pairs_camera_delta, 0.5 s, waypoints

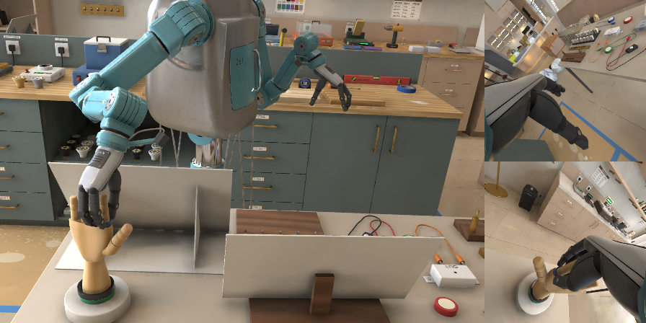R -273 111 876, -3 92 40, -44 35 -83, 20, tips 15 26 125, 24 61 126, 7 61 125. L 298 -195 1535, -5 92 39, -92 -19 33, 96, tips 15 12 123, 21 -106 124, 4 -106 125. Base. Camera 686, 5 -92 -39

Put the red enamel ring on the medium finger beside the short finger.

R: position x=+17 y=-61 z=-25 rotation rx=+0.0 ry=-2.5 rz=-1.2 grip=+19 thumb thumb_x=+0 thumb_y=-6 thumb_z=+0 index index_x=+0 index_y=+12 index_z=+0 middle middle_x=+0 middle_y=+12 middle_z=+0 | L: position x=+0 y=+0 z=+0
